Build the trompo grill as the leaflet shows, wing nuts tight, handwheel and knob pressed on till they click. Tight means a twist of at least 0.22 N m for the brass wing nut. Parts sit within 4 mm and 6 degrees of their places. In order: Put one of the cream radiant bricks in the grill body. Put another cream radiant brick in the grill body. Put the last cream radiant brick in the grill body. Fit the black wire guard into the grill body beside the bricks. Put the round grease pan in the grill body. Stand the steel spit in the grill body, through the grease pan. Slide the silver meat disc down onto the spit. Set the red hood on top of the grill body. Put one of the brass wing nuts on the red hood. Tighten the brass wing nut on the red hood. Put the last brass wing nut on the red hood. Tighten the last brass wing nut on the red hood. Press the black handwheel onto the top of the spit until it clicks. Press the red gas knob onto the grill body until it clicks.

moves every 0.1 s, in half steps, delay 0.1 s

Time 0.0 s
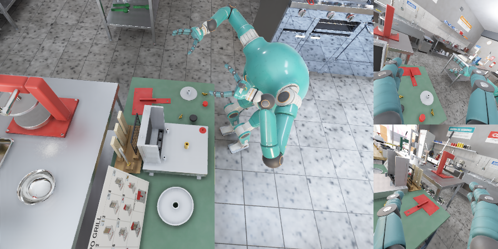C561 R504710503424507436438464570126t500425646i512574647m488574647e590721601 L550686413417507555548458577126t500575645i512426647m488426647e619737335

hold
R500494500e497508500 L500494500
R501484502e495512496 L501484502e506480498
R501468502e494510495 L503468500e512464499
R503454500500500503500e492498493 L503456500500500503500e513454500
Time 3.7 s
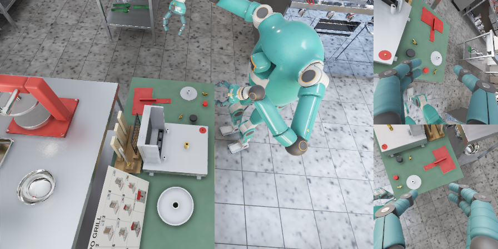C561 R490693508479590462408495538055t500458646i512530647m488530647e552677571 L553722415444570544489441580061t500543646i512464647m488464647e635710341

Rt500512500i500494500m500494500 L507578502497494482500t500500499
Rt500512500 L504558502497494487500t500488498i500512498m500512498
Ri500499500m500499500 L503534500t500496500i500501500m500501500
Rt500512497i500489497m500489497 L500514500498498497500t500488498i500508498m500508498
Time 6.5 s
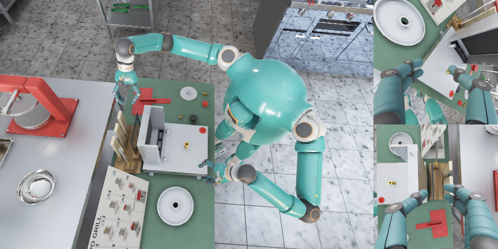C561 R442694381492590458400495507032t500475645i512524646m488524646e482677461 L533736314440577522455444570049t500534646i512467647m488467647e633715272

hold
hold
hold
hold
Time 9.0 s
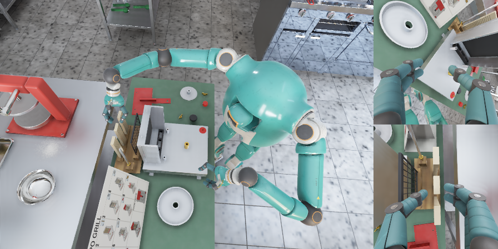C561 R423730381492590458400495506032t500475645i512524646m488524646e481693454 L533735313440577522455445570049t500534646i512467647m488467647e633715271

R496514495500502500500t500502500i500498500m500498500
R495530491500504500500t500509497i500494498m500494498
R496536488t500504499i500497499m500497499
R496530488500502500500t500510497i500492498m500492498
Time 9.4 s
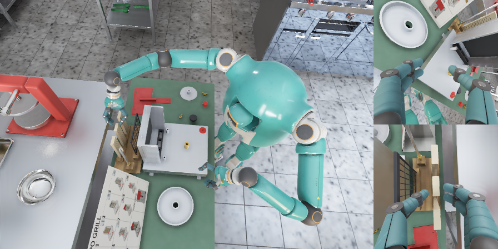C561 R422735379492590458400495508022t500481644i512520645m488520645e481695453 L533736313440577522455445570049t500534646i512467647m488467647e633715271

R496526488t500496501i500502501m500502501
R497522490
R498514494t500494502
hold
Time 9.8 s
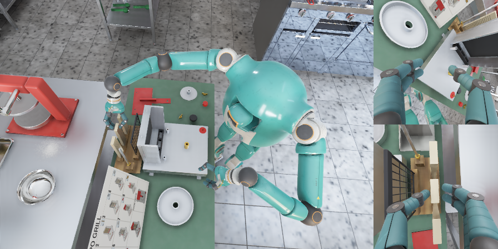C561 R421740377491590458401495509026t500478645i512521646m488521646e481697451 L533736313440577522455445570049t500534646i512467647m488467647e633715271

hold
Rt500503500i500497500m500497500
Rt500504500i500496500m500496500
Rt500504500i500496500m500496500
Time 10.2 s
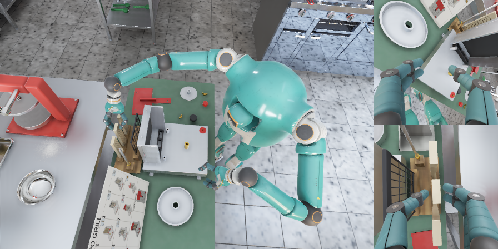C561 R421740377491590458401494509024t500479645i512520646m488520646e481697451 L533735313440577522455445570049t500534646i512467647m488467647e633715271

Rt500504500i500496500m500496500
Rt500504500i500496500m500496500
Rt500504500i500496500m500496500
Rt500504500i500496500m500496500
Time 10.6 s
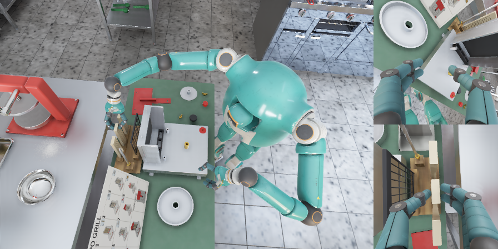C561 R421740377491590458401494509015t500484645i512516646m488516646e481697451 L533736313440577522455445570049t500534646i512467647m488467647e633715271

Rt500502500i500496500m500496500
Rt500501500i500499500m500501500
Rt500511495i500492497m500492497
Rt500523489i500484493m500484493
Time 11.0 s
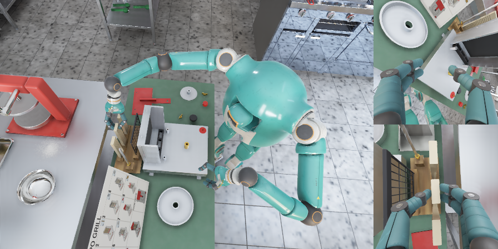C561 R421740377491590458401494509013t500485645i512515647m488515646e481697451 L533736313440577522455445570049t500534646i512467647m488467647e633715271

Rt500530482i500477488m500476488
Rt500528484i500477489m500477489
Rt500528484i500476489m500476489
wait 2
R503472500
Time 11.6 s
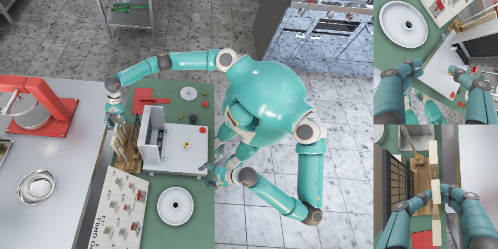C561 R421740377491590458401494509009t500487644i512514646m488514646e481697451 L533735313440577522455445570049t500534646i512467647m488467647e633715271

R504442499
R511416501
R521406501e495454509
R529394498e495448506
